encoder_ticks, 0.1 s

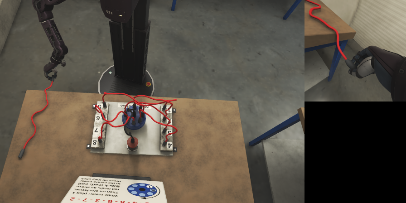R joints 21 61 -75 96 -8 -56 137, 395 -344 788, 24 11 -96, 63 -77 7, 14, tips 13 25 104, 20 54 105, 5 50 106, -9 35 48, -18 35 43. Torso joints 781. Base. Camera 981 387 2069, -44 -6 -90, -29 95 8
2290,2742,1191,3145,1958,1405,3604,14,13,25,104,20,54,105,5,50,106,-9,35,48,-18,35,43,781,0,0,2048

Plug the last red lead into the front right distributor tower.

2288,2735,1191,3132,1956,1411,3604,0,14,39,100,19,47,103,5,42,103,-9,35,47,-18,35,44,781,0,0,2048
